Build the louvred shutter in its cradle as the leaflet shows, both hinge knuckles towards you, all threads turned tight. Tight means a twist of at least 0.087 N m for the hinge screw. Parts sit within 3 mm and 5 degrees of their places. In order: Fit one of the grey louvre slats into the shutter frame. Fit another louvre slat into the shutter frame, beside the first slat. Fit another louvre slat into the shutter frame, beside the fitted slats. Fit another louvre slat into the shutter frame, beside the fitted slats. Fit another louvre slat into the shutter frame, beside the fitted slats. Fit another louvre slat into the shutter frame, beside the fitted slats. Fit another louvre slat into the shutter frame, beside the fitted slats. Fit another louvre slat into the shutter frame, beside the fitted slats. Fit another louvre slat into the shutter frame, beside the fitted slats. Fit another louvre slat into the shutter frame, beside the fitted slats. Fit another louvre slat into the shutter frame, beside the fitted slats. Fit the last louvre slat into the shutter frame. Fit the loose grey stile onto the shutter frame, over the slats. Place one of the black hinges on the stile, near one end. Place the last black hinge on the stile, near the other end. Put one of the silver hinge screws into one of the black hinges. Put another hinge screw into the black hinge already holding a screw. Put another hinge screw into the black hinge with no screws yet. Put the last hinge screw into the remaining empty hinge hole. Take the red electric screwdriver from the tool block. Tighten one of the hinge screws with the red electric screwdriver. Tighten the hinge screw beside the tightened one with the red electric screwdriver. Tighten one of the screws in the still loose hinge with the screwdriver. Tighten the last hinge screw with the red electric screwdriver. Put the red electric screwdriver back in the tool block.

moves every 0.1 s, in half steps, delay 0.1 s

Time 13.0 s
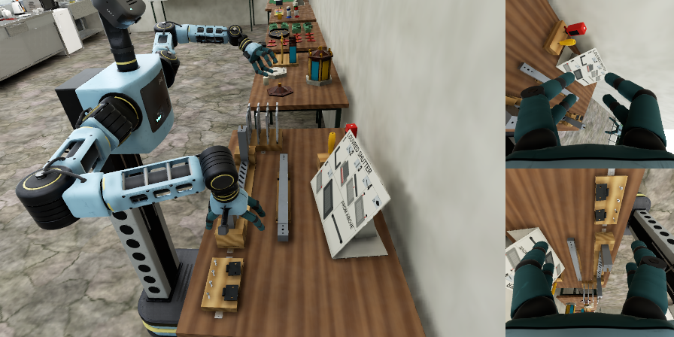C536 R481638389503595531400500510112t519434631i519566631m481566631r481434631e404587359 L521609585574542447537409480040t519528631i519472631m481472631r481529631e405576613

L590604548378376532500
L555648560385372545500
L518678564394368553500
L488684565402366555500
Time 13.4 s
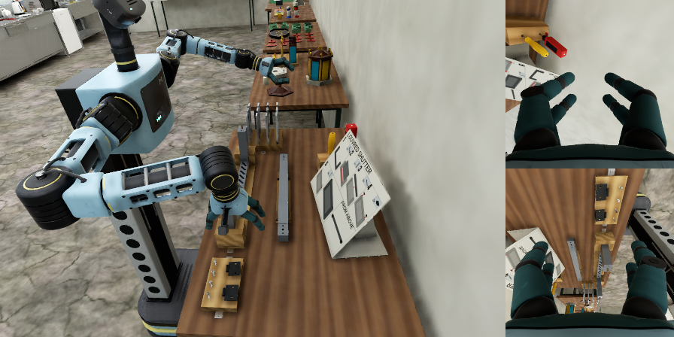C536 R481638389503595531400500510112t519434631i519566631m481566631r481434631e404587359 L536623592593531478538429559040t519528631i519472631m481472631r481529631e412583614

L472664567409360551500
L471624564413354542500
L473582551418352532500e591534482
L471550528428354525500e592524475
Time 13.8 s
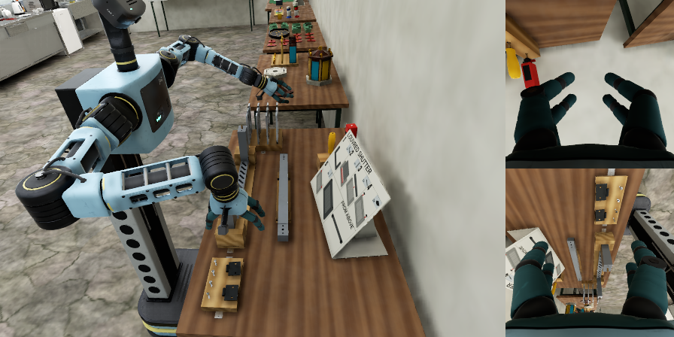C536 R481638389503595531400500510112t519434631i519566631m481566631r481434631e404587359 L534651605578558524484481597040t519528631i519472631m481471631r481529631e424590613

L467526504440364522500e592510471
L461510484452378521500
L459498469464396520500
L458492462473414518500
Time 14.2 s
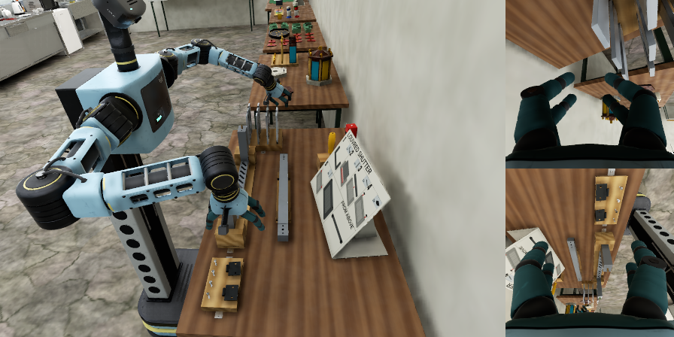C536 R482638389503595531400500510112t519434631i519566631m481566631r481434631e404587359 L527659608533583546414507550040t519528631i519472631m481471631r481529631e441593608

L465488463482434518500
L470488470489452514500
L481490480493470510500e527492486
L489494490e515494492
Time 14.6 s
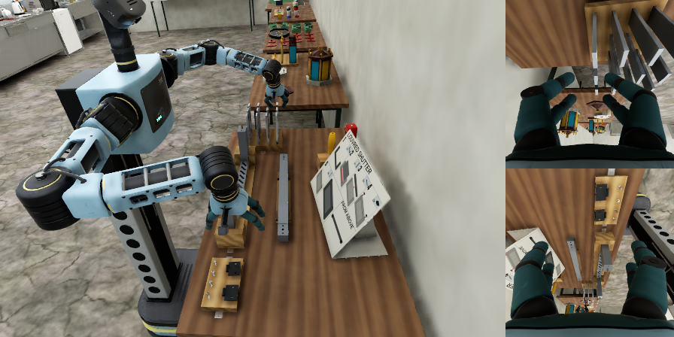C536 R481638389503595531400500510112t519434631i519566631m481566631r481434631e404587359 L522658602509589545401502517040t519528631i519472631m481471631r481529631e446593605

L495496496499494502500
hold
hold
R497500501
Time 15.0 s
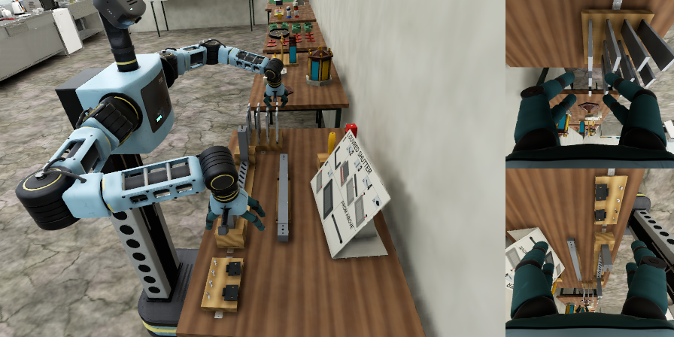C536 R481638389503595531400500510112t519434631i519566631m481566631r481434631e404587359 L520657601504590544400500510040t519528631i519472631m481471631r481529631e448593604

hold
hold
L499498502
L498498504
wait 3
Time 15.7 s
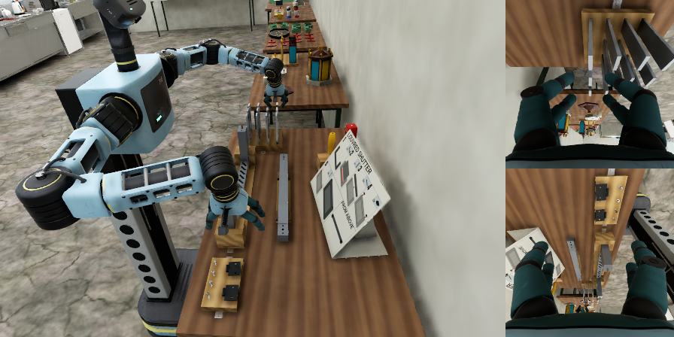C536 R481638389503595531400500510112t519434631i519566631m481566631r481434631e404587359 L520657601504590544400500510040t519528631i519472631m481471631r481529631e448593604

L497522501t500496500i500504500m500504500r500495500
L497544501i500505500m500505500
L496562503t500496500r500495500
L496564503t500496500i500505500m500505500r500495500
L499556502t500496500i500505500m500505500r500495500
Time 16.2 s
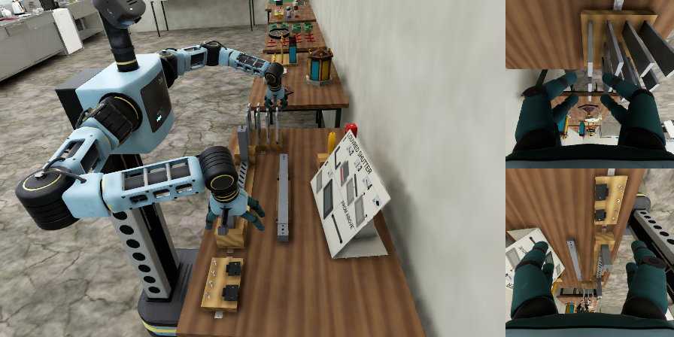C536 R481638389503595531400500510112t519434631i519566631m481566631r481434631e404587359 L520663601504590544400500510032t519524631i519475631m481475631r481524631e448594603

L497548501t500496500r500495500
L497538501t500496500i500505500m500505500r500495500
L498530499t500496500i500505500m500505500r500495500
L497520501t500496500r500495500
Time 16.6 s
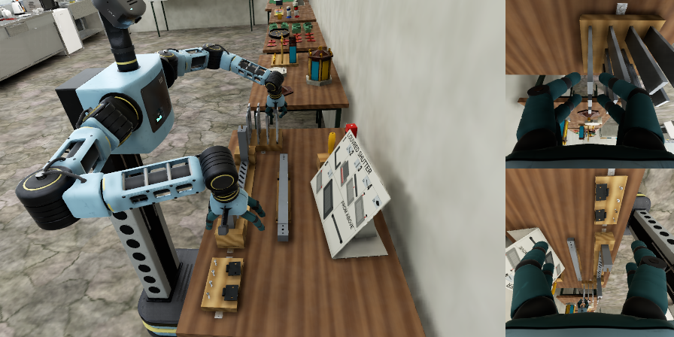C536 R481638389503595531400500510112t519434631i519566631m481566631r481434631e404587359 L520672602504590544400500510022t519519631i519480631m481480631r481519631e450597602

L497512501t500496500i500505500m500505500r500495500
Lt500496500i500504500m500504500r500495500
L498496499t500496500i500504500m500505500r500495500
L498468499t500496500i500505500m500505500r500495500
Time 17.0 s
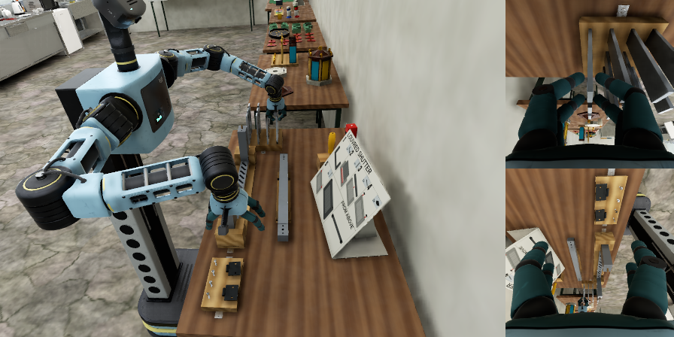C536 R481638389503595531400500510112t519434631i519566631m481566631r481434631e404587359 L520675602504590544400500510012t519514631i519486631m481486631r481513631e450598602

L498434499t500496500m500505500r500495500
L495398496t500496500i500505500m500499500r500500501
L492382485500498500500t500499500i500503499m500503499r500497499
L480398455500490500500t500494497i500511495m500509496r500491495e497468505
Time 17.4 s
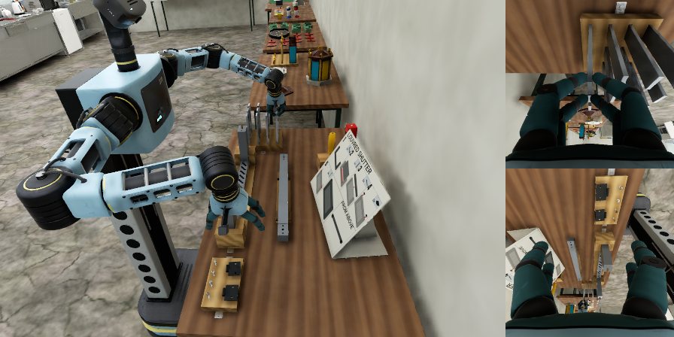C536 R481638389503595531400500510112t519434631i519566631m481566631r481434631e404587359 L520666601505590544400500510005t519511631i519489631m481490631r481509631e448596603

L468428423499480502500t500490495i500517491m500517492r500484491
L458464393499470502500t500488494i500518490m500516491r500484491
L452488379499464502500i500518491m500516492r500485492
L449502371499462502500
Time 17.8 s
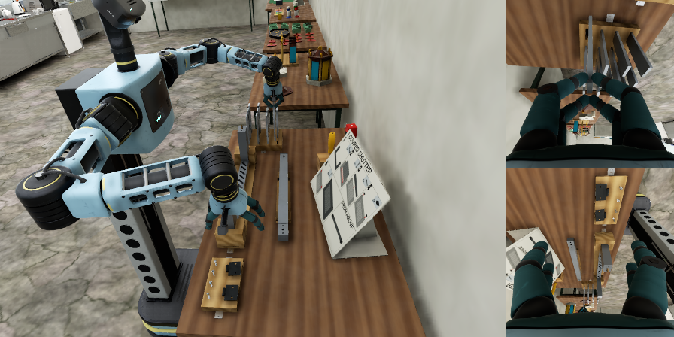C536 R481638389503595531400500510112t519434631i519566631m481566631r481434631e404587359 L516652591501590543400501501002t519510630i519491630m481494629r481505629e449592603

L445506369501462503500
L446506368499462502500
L445508369499462502500e556512447
L446508368500462500500e559498442
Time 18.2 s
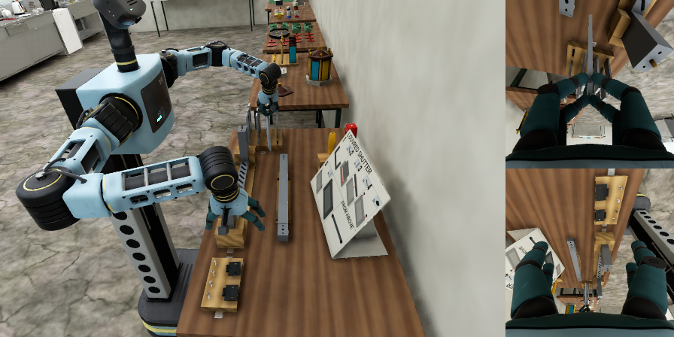C536 R481638389503595531400500510112t519434631i519566631m481566631r481434631e404587359 L506653566490590542403500476002t519509630i519491630m481494629r481505629e459595595

L445508369500462500500e558484439
L444508373500462500500e559472433
L440508385499462502500e551466436
L428512428505470504500e532478457
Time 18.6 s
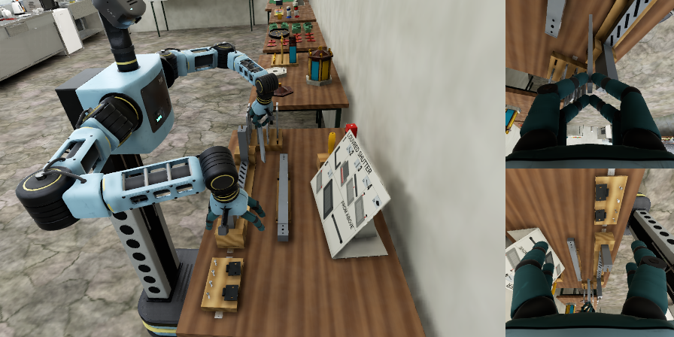C536 R481638389503595531400500510112t519434631i519566631m481566631r481434631e404587359 L498654546482590540409501458002t519509630i519491630m481494629r481505629e466593588

L421514480512480508500e513482482
L421518531518490513500e497482507
Re504496500 L431518560520496514500e491474514
L457526557514498511500e492484512
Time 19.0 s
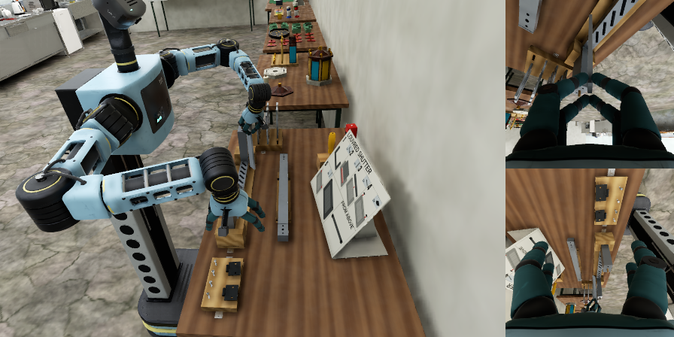C536 R481639389503595531400500510112t519434631i519566631m481566631r481434631e404587359 L486656539474587543415501447002t519509630i519491630m481494629r481505629e470589583

L481532540
L495526520
L498514508
L498504504
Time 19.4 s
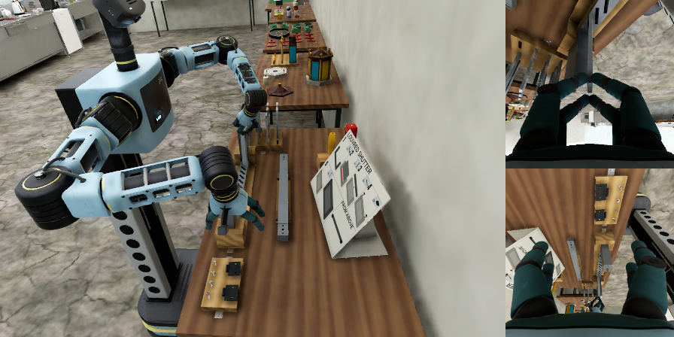C536 R481638389503595531400500510112t519434631i519566631m481566631r481434631e404587359 L481661547469582548416500446002t519509630i519491630m481494629r481505629e468587585

hold
hold
hold
L498496499505504503500
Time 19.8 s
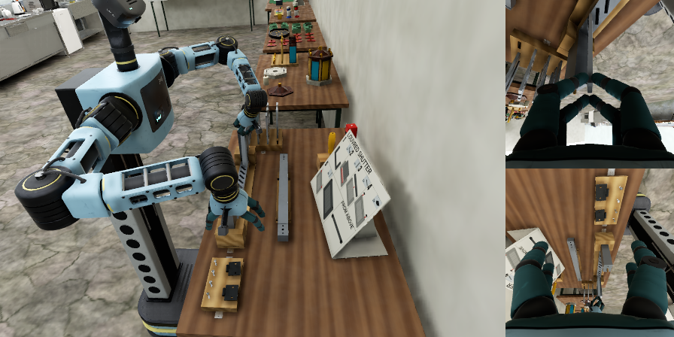C536 R481638389503595531400500510112t519434631i519566631m481566631r481434631e404587359 L481661547469582548416500446002t519509630i519491630m481494629r481505629e468587585

L497494496508508506500
L495492496512510508500
L493494497512510508500
L495504502
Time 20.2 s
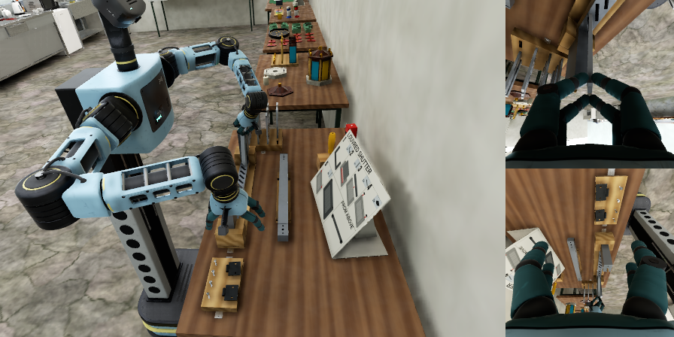C536 R481638389503595531400500510112t519434631i519566631m481566631r481434631e404587359 L481661547469579552414500449002t519509630i519491630m481494629r481505629e470587583

L498516508505504503500
L500518509
hold
hold
